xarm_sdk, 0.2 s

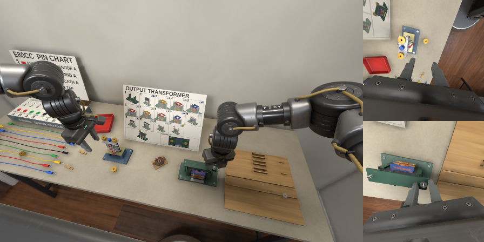R 454 -58 111, 0 0 -100, 40 -91 0, 26. L 400 429 216, 0 0 -100, -100 0 0, 43. Base. Camera 127 16 738, 65 13 -74, 20 -98 0
right.set_servo_cartesian([453.8, -58.5, 111.0, 179.9, 0.0, 23.9])
right.set_gripper_position(199)
left.set_servo_cartesian([399.9, 429.3, 215.9, 179.9, -0.2, -90.1])
left.set_gripper_position(329)
base.move(0.0, 0.0, 0.0)

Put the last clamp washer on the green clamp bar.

right.set_servo_cartesian([453.7, -58.5, 111.1, 179.9, 0.0, 23.9])
right.set_gripper_position(168)
left.set_servo_cartesian([400.2, 429.0, 215.8, 179.9, -0.2, -90.1])
base.move(-0.1, 0.0, 0.0)
